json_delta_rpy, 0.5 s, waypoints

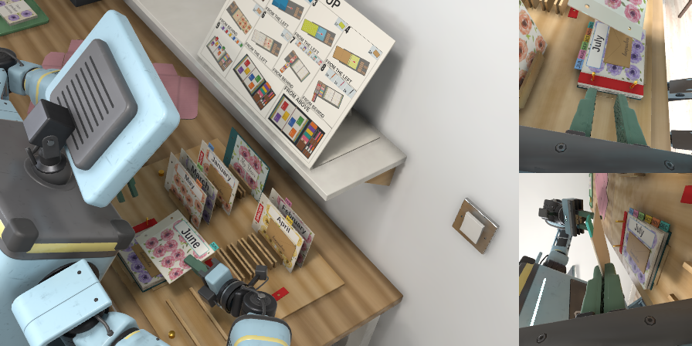R 359 -144 121, -14 97 -21, 28 -17 -94, 1. L 341 119 91, 1 -73 -69, -100 0 -1, 24. Base. Camera -156 -919 1380, 45 53 -72, 82 -56 10

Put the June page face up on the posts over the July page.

{"right": {"position": {"x": -25.9, "y": 49.6, "z": -32.8}, "rotation": {"roll": -2.3, "pitch": 16.1, "yaw": -1.4}, "grip": 0.00}, "left": {"position": {"x": 0.6, "y": -0.1, "z": -0.1}, "rotation": {"roll": -0.1, "pitch": 0.0, "yaw": 0.1}}, "base": {"forward": -0.1, "left": 0.1, "turn_left": 0.0}}
